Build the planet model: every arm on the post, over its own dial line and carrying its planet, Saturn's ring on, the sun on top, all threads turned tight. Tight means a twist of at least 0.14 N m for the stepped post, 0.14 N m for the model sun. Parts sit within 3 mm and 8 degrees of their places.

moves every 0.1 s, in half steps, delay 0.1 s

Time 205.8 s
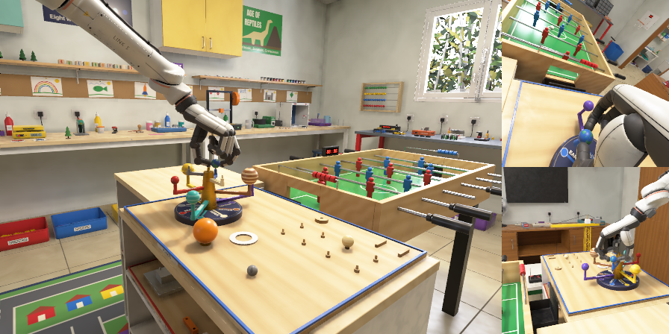C512 R474549472500600500600500508011t524543655i525587657m509564589r486561580l469559572e384439393

hold
hold
Rt501504498i501495498
Rt500501499i500498499
Rt500499500i500501500
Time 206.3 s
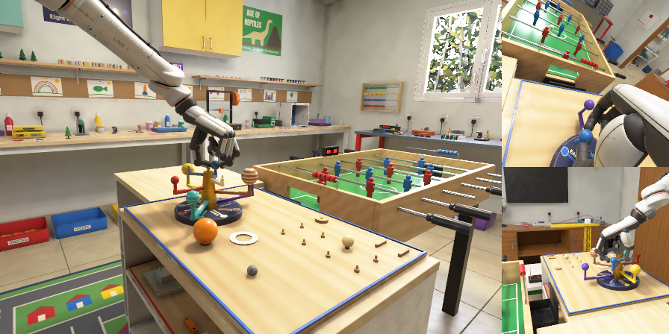C512 R474550472500600501600500508011t524543654i525587657m509564589r486561580l469559572e385440393

Rt500499500
Rt500498500i500502500
Rt500498500i500502500
Rt499494500i499507500m500499503r500499502l500499502
Rt500496500m500499508r500500505
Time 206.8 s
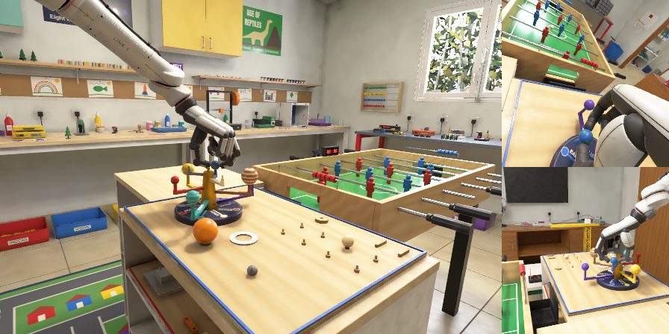C512 R474550472500600501600500508015t524541654i525590657m509564589r486561580l469559572e385440393

Rt500498500m500499508r500499506l501497507
Rt500501500m500500509r500495506l501498505
R502500502t500501500m500499508r500496506
R502488502m499499507r500499507l501498504
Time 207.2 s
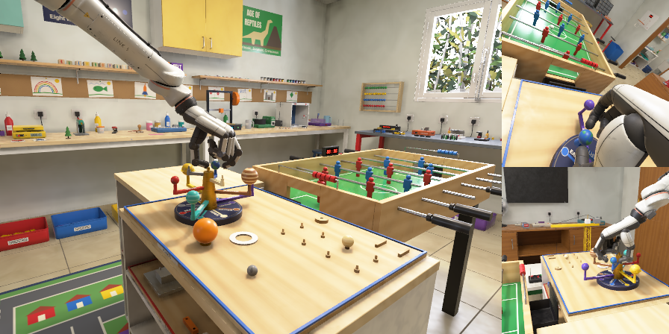C512 R474550472500600501600500508021t524537654i524596657m509563598r486559587l469556578e385440393

R502472502
R504450498r500500503l501499503
R515436492500500502500r500500501l501501502
R546448467499502506500
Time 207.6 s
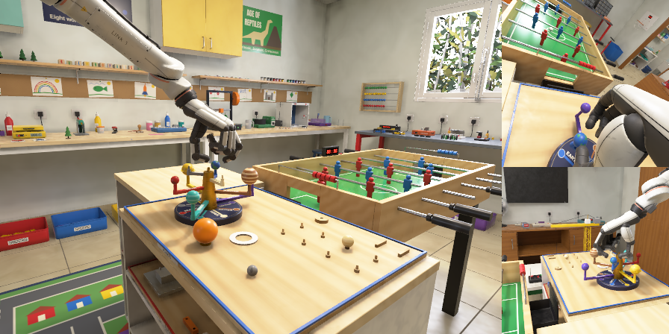C512 R474543471500600501600499508020t524538654i524596657m508562605r486557593l470554582e383438391

R577476442497502510500l500501502
R592506430498504514500
R597522424499504512500
R597534424499504510500
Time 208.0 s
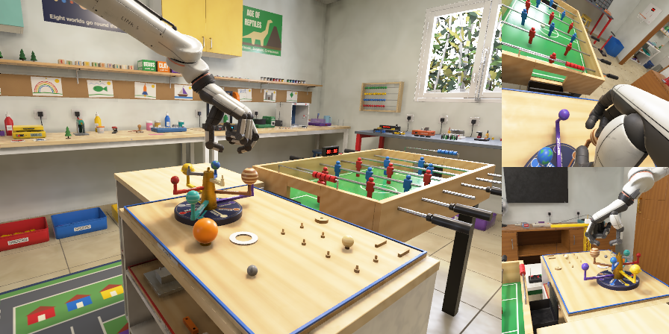C512 R488536460494600500600506506020t524538654i524596657m508562605r486557594l470555584e388438387

R595534426499504508500
R595534426499506506500
R595534424500506504500
R593536424500504500500
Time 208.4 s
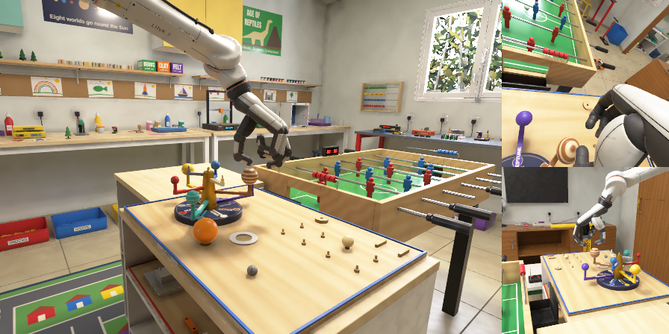C512 R508543443486599500599514503020t524538654i524596657m508562605r486557594l470556585e402445386

R593536424501504494500
R591534425499506488500
R591534425500506486500
R591536425500506486500
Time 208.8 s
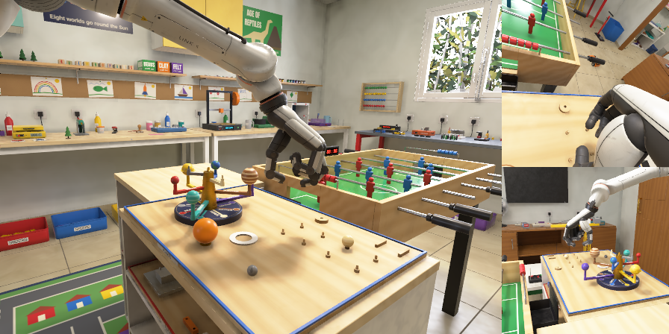C512 R528550426487599500599513500020t524538654i524596657m508562605r486557594l470556585e413452382

R591540425500504486500
R584548433500504486500
R573556440500504486500
R551558459499504490500
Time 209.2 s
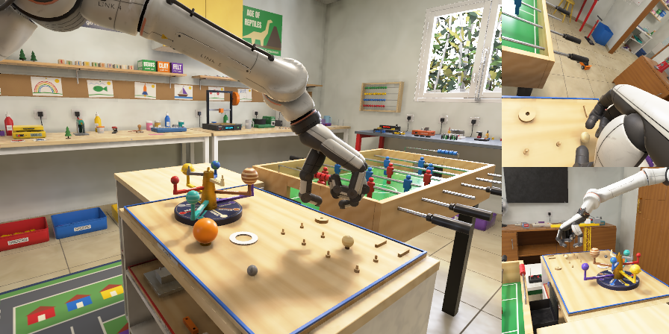C512 R547558409495600501600505497020t524538654i524596657m508562605r486557594l470556585e423461377

R524550483499502492500
R508530499
hold
hold
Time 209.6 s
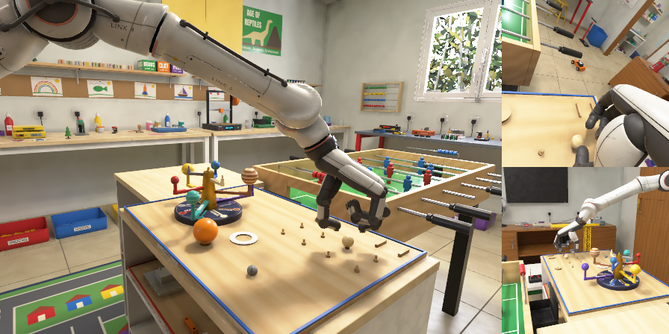C512 R554568403499600500600501496020t524538654i524596657m508562605r486557594l470556585e428467375

hold
R502504504
hold
R500512504
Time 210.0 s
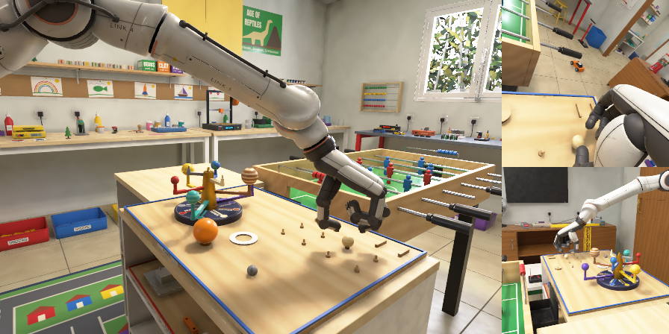C512 R554568403500600500600500495020t524538654i524596657m508562605r486557594l470556585e428467376

R500528504
R500536502
R500534502
R502524502
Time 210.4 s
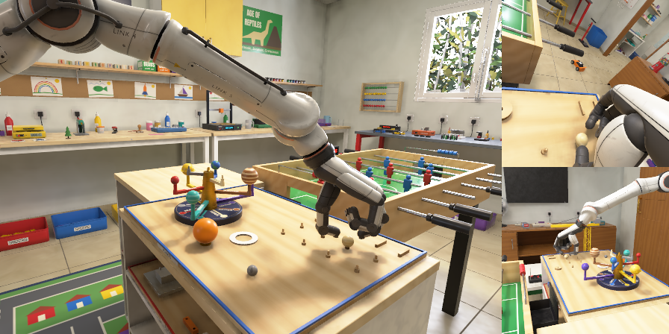C512 R554572403500600500600500496020t524538654i524596657m508562605r486557594l470556585e429469376

R500522504
R500516502
hold
R502502502
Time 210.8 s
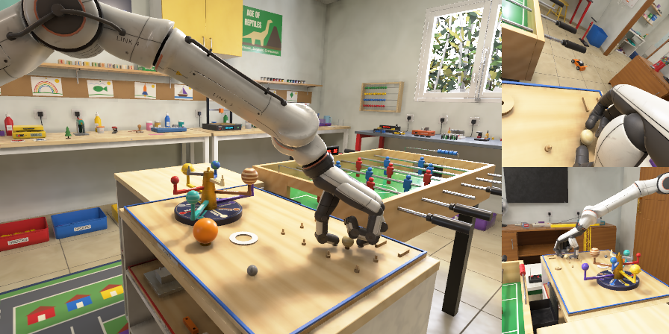C512 R554576403500600500600500496020t524538654i524596657m508562605r486557594l470556585e430471376

hold
hold
Rt500505500i500495500
hold
Ri500494500
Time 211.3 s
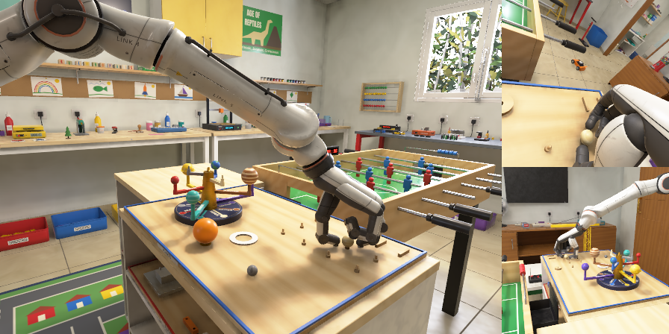C512 R554576403500600500600500496016t524540655i524594657m508562605r486557594l470556585e430471376

Ri501494499
Ri501494499
Rt501502500i501494500
Rt500503500i500495500
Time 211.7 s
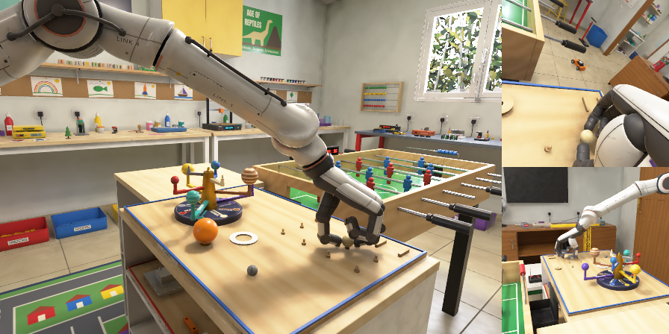C512 R554576403500600500600500496011t524543655i525588657m508561605r486557594l470556585e430471376

Rt500500499i500499499l500500499
Rt500502498i500497497m500500497r500501497l501500497
Rt501505498i501495497m501500495r500500496l501501496
R500496504r500500496l501501496
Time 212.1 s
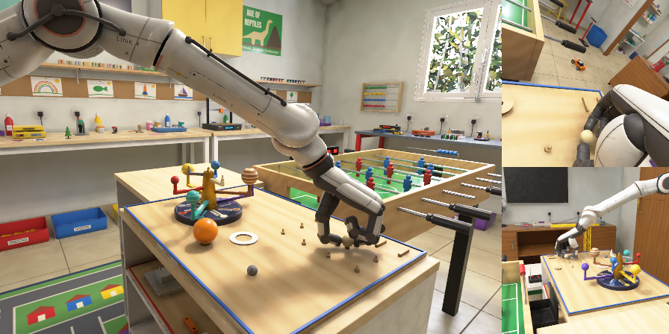C512 R554576403500600500600500496010t524543654i525586656m509561603r486557592l470556583e430471376

R500482504t501506499i501494498m500500495r500500496l501501496
R495468506m500500496r500500496l501501497
R485462508m500500496r500501496l500501497
R462460520m500500496r500501496l500501497
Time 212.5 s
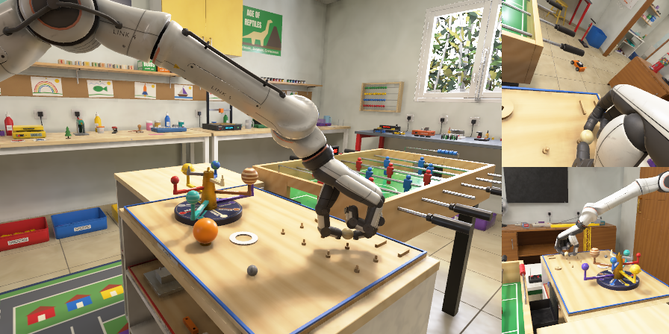C512 R553571403500600500600500496008t524544654i525586656m509561597r486557587l470557578e429468376

R434456535m500500496r499501496l500501497
R410458546m500500496r499501496l500501497
R398462551m500501497r499501497l500501497
R396466553
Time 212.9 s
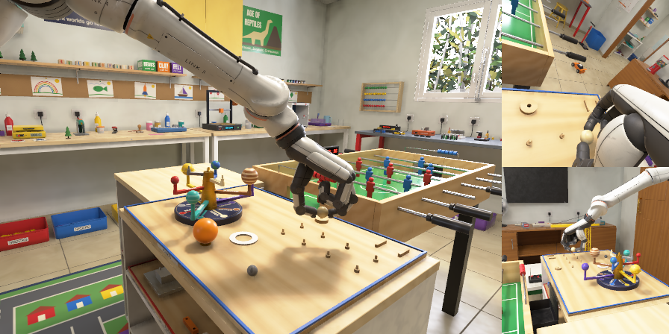C512 R538561411502600501600498495008t525544654i525586656m509562592r486558582l469559574e418456377

R393466555m500502498r500502498
R393466555
R393468555
R394468553
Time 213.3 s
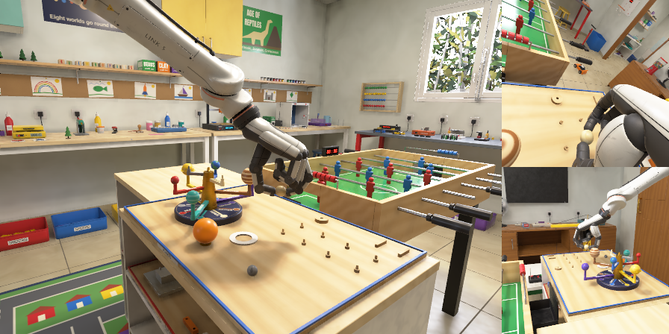C512 R515553422502600501600498495010t525544654i525586656m509564589r486560580l469559572e402442378

R396468553
R396468553
R402474550
R421484542
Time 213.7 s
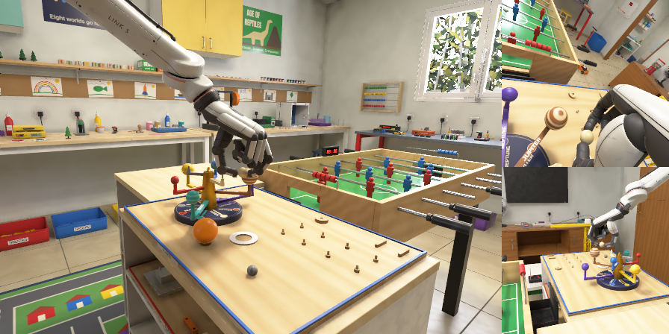C512 R493545433502600501600498495010t525544654i525586656m509564589r486560580l469559572e386434377

R446498530
R470506519
hold
R498504504500500504500
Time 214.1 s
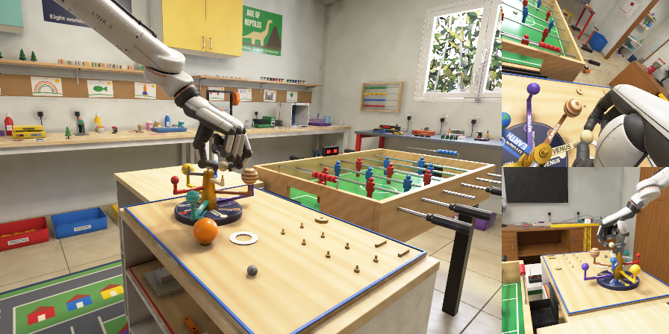C512 R482544438501600500600499495010t525544654i525586656m509564589r486560580l469559572e380432377

hold
hold
R502510502
R500516500
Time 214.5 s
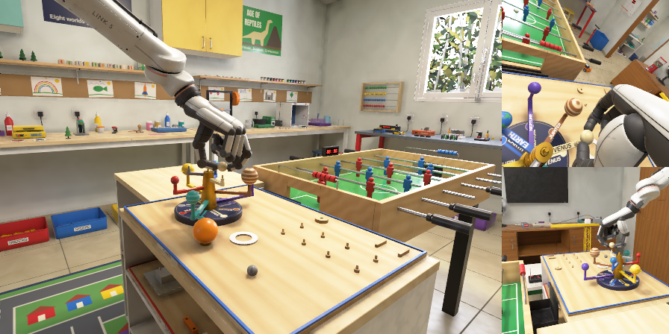C512 R482544438500600500600500495010t525544654i525586656m509564589r486560580l469559572e380432377

R500518500
R500518502
R500518502
R498516502
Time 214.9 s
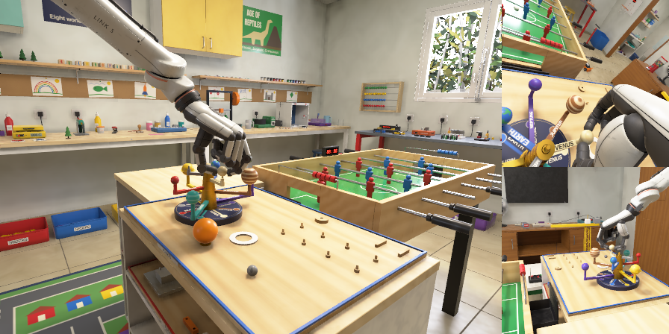C512 R482547437500600500600500496010t525544654i525586656m509564589r486560580l469559572e381432377

hold
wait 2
Rt500503499i501497499
Rt500500499i500499500
Rt500499500i500501500
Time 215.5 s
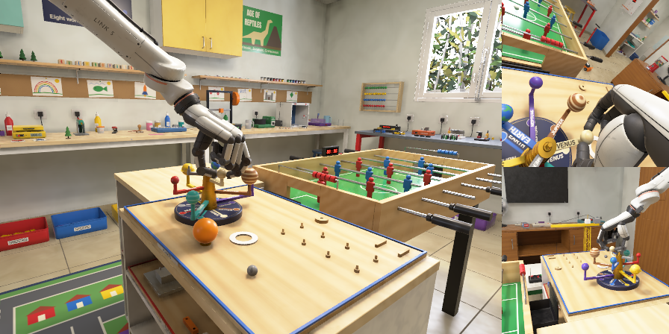C512 R482548437500600500600500495010t525544654i525586656m509564589r486560580l469559572e381433378

Rt500498500i499502500
R500504502t500498500i500502499
Rt500497500i500503499
Rt500496500i500506500m500499506r500500504l500498504
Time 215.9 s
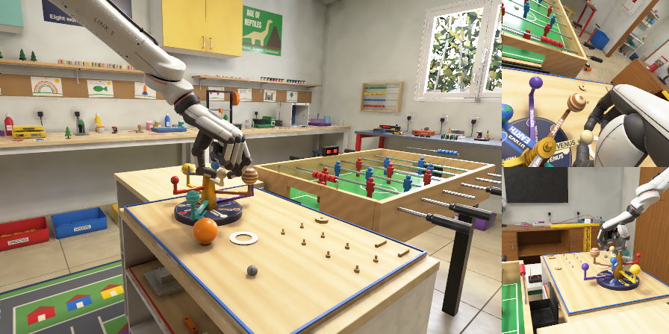C512 R482548437500600500600500495013t524542654i525588656m509564589r486560580l469559572e381433378

Rt500498500i499505500m500499508r500498505
Rm500500508r500496506l501498508
Rm500500508r500498507l501499506
R502496502m500499507r500499506
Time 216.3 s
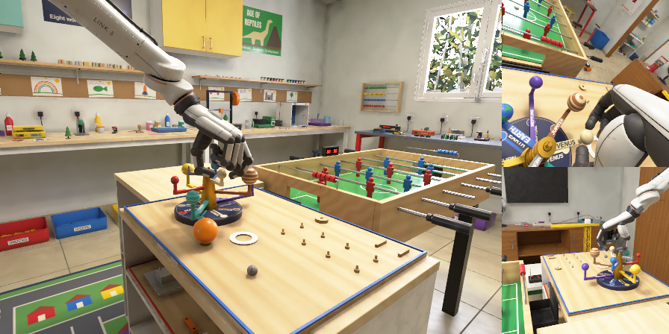C512 R482548437500600500600500495018t524539654i524594656m509563597r486558585l469557577e381432378

R502482502m500499506r500501505l500500502
R506472487500494500500r500500503l500500502
R514470461500482500500r500500503
R523484438500472500500l501500502
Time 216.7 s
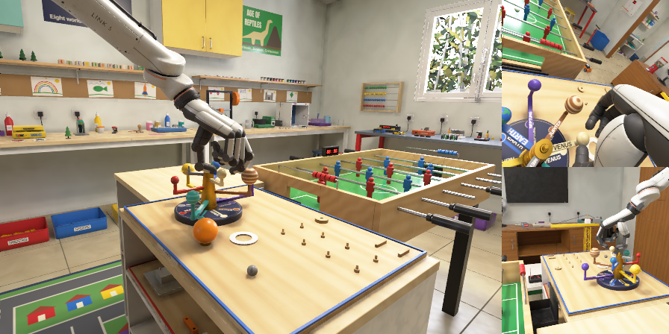C512 R482545436500600500600500497018t524539654i524594656m509562605r486557592l469556582e380432376

R526508426500468500500l501499501
R524526430500470500500l501499501
R521530440500476500500
R517526454500480500500
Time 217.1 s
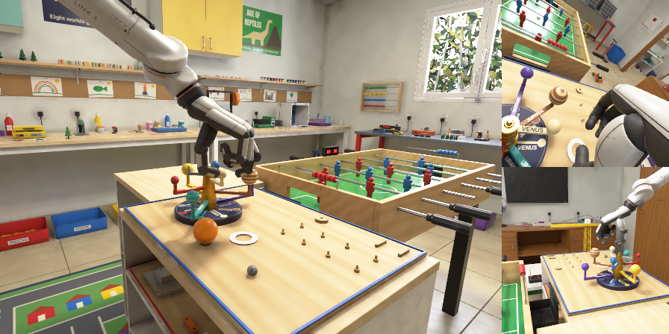C512 R487545421500600500598500520018t524539654i524594656m509562605r486557594l470556584e378430368

R515524459500482500500
R514520465500486498500
R511520469500486498500
R509520473500486500500
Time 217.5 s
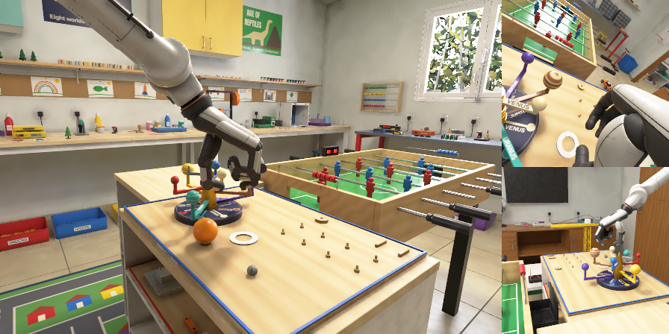C512 R490549412499600500595501532018t524539654i524594656m509562605r486557594l470555584e380430365

R509520473500488500500
R511520471500488500500
R511520469500486500500
R514520467500484500500
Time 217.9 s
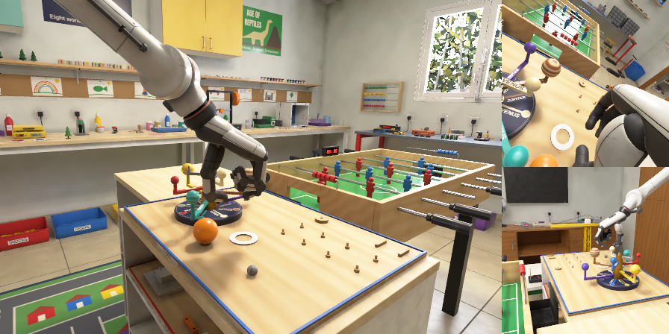C512 R492553404500600500591500542018t524539654i524594656m509562605r486557594l470555584e383431364

R514522463500482500500
R517526456500478500500
R522530446500476498500
R525536434500472498500
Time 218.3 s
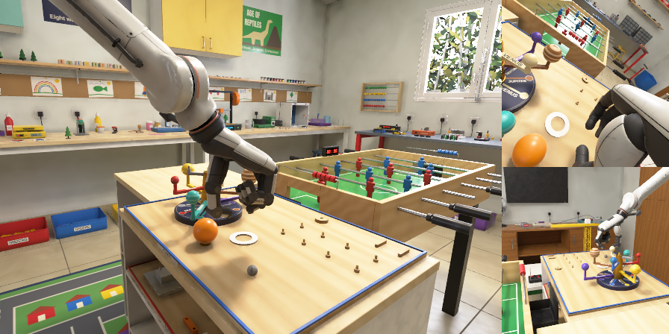C512 R495558394500600500584500555018t524539654i524594656m509562605r486557594l470555584e389433361

R526546424500466500500
R526548428500468500500
R518544448498478500500
R509530471498488500500
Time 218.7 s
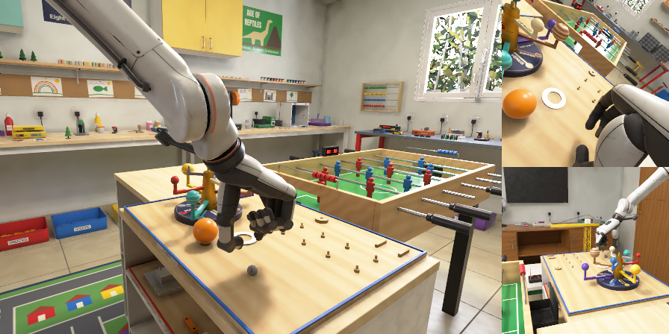C512 R500567379500600501569500572018t524539654i524594656m509562605r486557594l470555585e401438355

R503516488
hold
hold
hold
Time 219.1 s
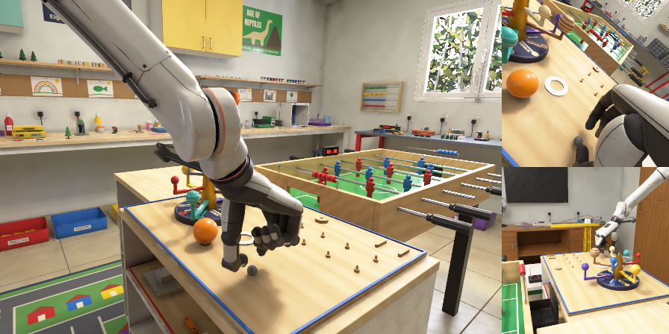C512 R502570375500600500565500576018t524539654i524594656m509562605r486557594l470555585e405441353

R502522504t500501500
R502540504t500504499i500497499m500500498r500500498l500500498
R502542504t500501500i500499500m499500500r499500500l500501500
R502528504t500502500i500498500m500500499r500500499l500500499
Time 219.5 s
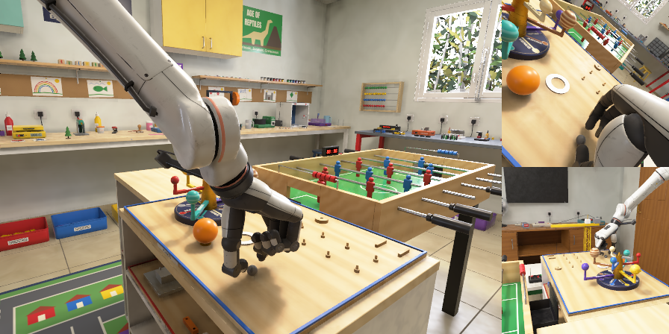C512 R502575375500600500565500576016t524540654i524594656m509562605r486557594l470555584e407442353

R500514502t500500501i500500501m500500502r500500501l500500501
R500506502t500501500i500499500m500500501r500501500
Rt500503499i500496499m500500497r500501497l501500498
Rt500499500i500500501m500500501r500500501l501500501
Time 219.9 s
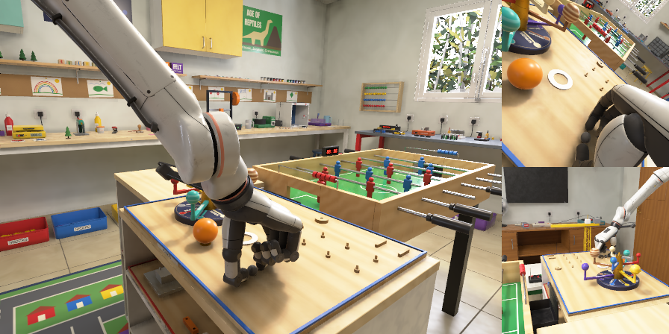C512 R502578375500600500565500576014t524541655i524593656m509562605r486557594l469556584e409444353

Rt500501501i500499501m500500501r500500501
Rt500503501i500496501r500500502
Rt500504500
Rt500504499i501495500
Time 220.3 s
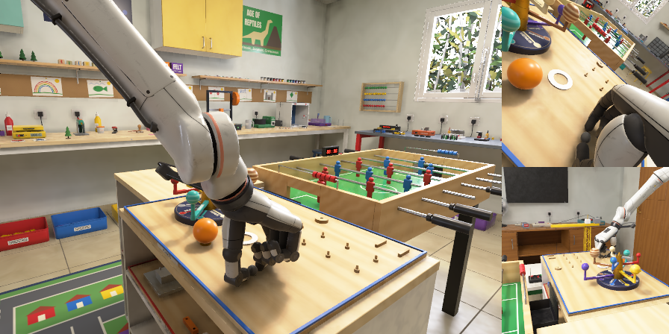C512 R502578375500600500565500576010t525544655i525589657m509561605r486557594l470556585e409444353

Rt500503500i501495500
Ri501495500
Rt500503500i500495500
Rt500500499i500499499r500500499l500500499
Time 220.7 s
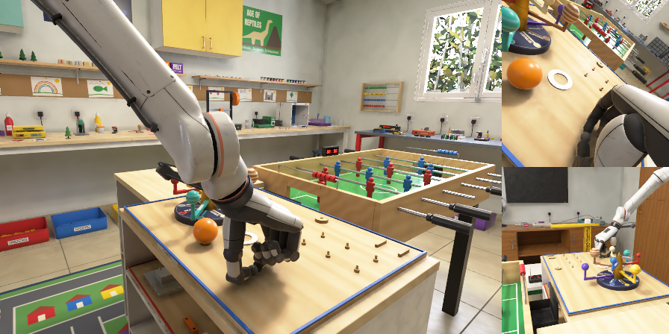C512 R502578375500600500565500576005t525547655i526585657m509561605r486557594l470556585e409444353

Rt500502498i500498498m500500497r500500496l500500497
Ri500497498m500500495l501500496
R500500502t500504499i500496499r500500496l501501496
R500488502m500500495r500500496l501501496
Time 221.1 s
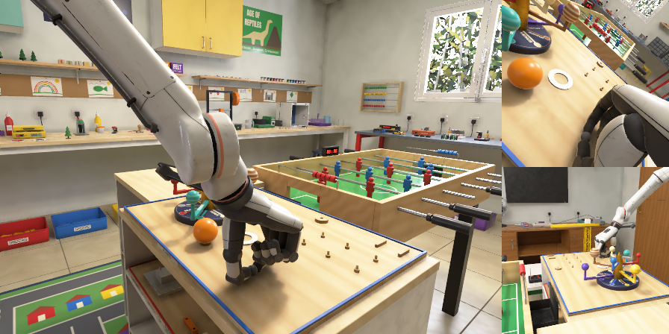C512 R502578375500600500565500576004t524547654i525584656m509561601r486557590l470556581e409444353

R500472504m500500496r500500496l501501496
R499452508t501504499i501496499m500500496r500501496l500501497
R494436515500498500500t501505498m500500496r500501496l500501497
R477432546500494502500m500500496r499501496l500501497
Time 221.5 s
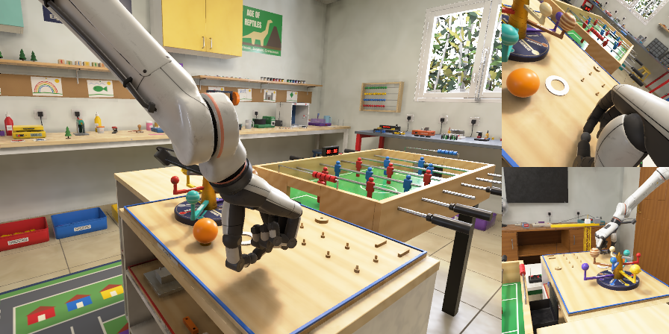C512 R501570376501600500565500576004t524547654i526584656m509562596r486558585l470557577e405441353

R459436576500492502500m500500496r499501496l500501497
R447448597500492502500m500501496l500501497
R442456604500490502500i500495498r500502498l500501498
R442462604500490502500
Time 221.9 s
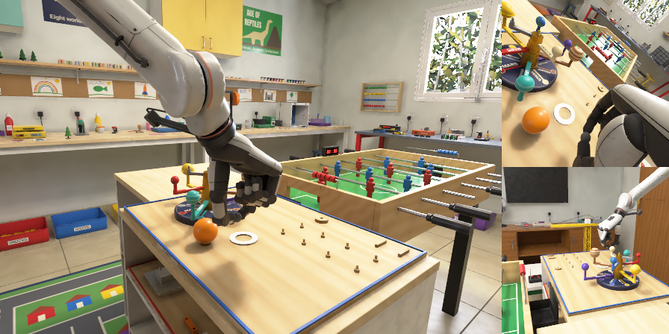C512 R492557392500600500561500579004t525548654i526584657m509562591r486559581l469559573e393434358

R442462608500490502500m500502499r500502499
R442464606500488502500
R442464604502488500500
R442464604502490502500
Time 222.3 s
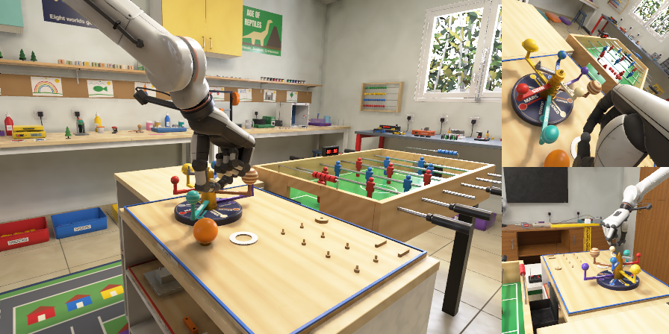C512 R480548414501600499554501584005t525548654i525583657m509564589r486561580l469559572e383430363

R442464606502490502500
R444466605502490502500
R442468606502490502500
R445480601502490502500
